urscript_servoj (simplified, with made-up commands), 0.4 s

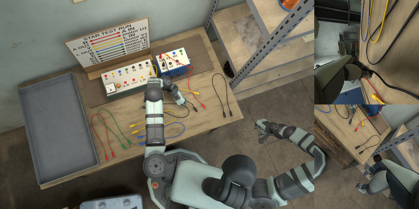R joints 143 35 5 129 16 1 -54, 383 -256 971, -29 -16 -94, 81 49 -33, 17, tips 13 19 104, 12 60 105, 6 36 62, -8 34 55. L joints 91 17 0 65 -58 -44 -141, 479 154 850, 32 -48 -82, 84 55 0, 0, tips 9 -40 104, 16 -42 105, 5 -40 56, -9 -37 47. Torso joints 813. Base. Camera 79 207 2268, 23 6 -97, 26 -97 0
right: servoj([2.4933, 0.6088, 0.0906, 2.2446, 0.2787, 0.0100, -0.9365])
right: rq_move(201)
right: set_thumb([0.013, 0.019, 0.104])
right: set_index([0.012, 0.060, 0.105])
right: set_middle([0.006, 0.036, 0.062])
right: set_ring([-0.008, 0.034, 0.055])
left: servoj([1.5969, 0.2988, -0.0072, 1.1340, -1.0048, -0.7639, -2.4562])
left: rq_move(255)
left: set_thumb([0.009, -0.040, 0.104])
left: set_index([0.016, -0.042, 0.105])
left: set_middle([0.005, -0.040, 0.056])
left: set_ring([-0.009, -0.037, 0.047])
set_torso([0.813])
set_base([0.000, 0.000, 0.0000])

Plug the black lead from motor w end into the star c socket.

right: set_index([0.012, 0.061, 0.105])
right: set_middle([0.006, 0.036, 0.063])
right: set_ring([-0.008, 0.035, 0.055])
left: servoj([1.6010, 0.2941, -0.0100, 1.1413, -1.0028, -0.7572, -2.4572])
left: set_thumb([0.014, -0.057, 0.098])
left: set_index([0.016, -0.027, 0.099])
left: set_middle([0.006, -0.039, 0.054])
left: set_ring([-0.009, -0.036, 0.047])
set_base([0.000, 0.000, -0.0006])
